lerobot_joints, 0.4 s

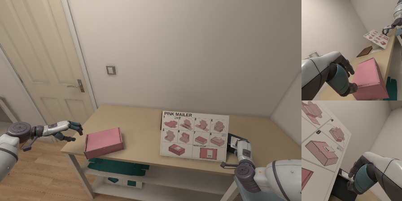R joints 80 77 -119 108 -27 -82 136, 573 -629 888, 55 -47 -69, 52 -45 73, 12, tips 22 40 153, 30 72 155, 6 72 155. L joints 42 48 -20 76 109 -63 -68, 744 381 958, 23 -40 -89, -47 75 -47, 31, tips 21 -32 153, 30 -84 155, 6 -84 155. Torso joints 542. Base. Camera 152 -12 1543, 85 -11 -52, -13 -99 0
{"right_j1.pos": 79.8, "right_j2.pos": 77.5, "right_j3.pos": -119.2, "right_j4.pos": 108.3, "right_j5.pos": -27.3, "right_j6.pos": -81.8, "right_j7.pos": 135.5, "right_grip.pos": 10, "right_thumb_x.pos": 21.9, "right_thumb_y.pos": 40.1, "right_thumb_z.pos": 153.1, "right_index_x.pos": 29.6, "right_index_y.pos": 72.4, "right_index_z.pos": 154.7, "right_middle_x.pos": 6.0, "right_middle_y.pos": 72.1, "right_middle_z.pos": 154.8, "left_j1.pos": 41.8, "left_j2.pos": 48.1, "left_j3.pos": -19.6, "left_j4.pos": 76.5, "left_j5.pos": 109.2, "left_j6.pos": -62.7, "left_j7.pos": -68.4, "left_grip.pos": 26, "left_thumb_x.pos": 21.5, "left_thumb_y.pos": -32.0, "left_thumb_z.pos": 153.3, "left_index_x.pos": 30.1, "left_index_y.pos": -83.7, "left_index_z.pos": 155.1, "left_middle_x.pos": 5.9, "left_middle_y.pos": -83.5, "left_middle_z.pos": 154.9, "t1.pos": 541.5, "forward.pos": 0.0, "left.pos": 0.0, "turn_left.pos": 0.0}

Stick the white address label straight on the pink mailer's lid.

{"right_j1.pos": 79.6, "right_j2.pos": 77.7, "right_j3.pos": -119.1, "right_j4.pos": 108.8, "right_j5.pos": -27.4, "right_j6.pos": -82.2, "right_j7.pos": 135.4, "right_grip.pos": 0, "right_thumb_x.pos": 21.2, "right_thumb_y.pos": 46.5, "right_thumb_z.pos": 153.2, "right_index_x.pos": 29.6, "right_index_y.pos": 64.9, "right_index_z.pos": 154.8, "right_middle_x.pos": 6.0, "right_middle_y.pos": 64.6, "right_middle_z.pos": 154.8, "left_j1.pos": 41.8, "left_j2.pos": 48.2, "left_j3.pos": -19.6, "left_j4.pos": 76.5, "left_j5.pos": 109.2, "left_j6.pos": -62.7, "left_j7.pos": -68.4, "left_grip.pos": 26, "left_thumb_x.pos": 21.6, "left_thumb_y.pos": -32.5, "left_thumb_z.pos": 153.1, "left_index_x.pos": 30.1, "left_index_y.pos": -84.3, "left_index_z.pos": 154.6, "left_middle_x.pos": 5.9, "left_middle_y.pos": -83.5, "left_middle_z.pos": 154.9, "t1.pos": 541.5, "forward.pos": 0.1, "left.pos": 0.0, "turn_left.pos": 0.0}
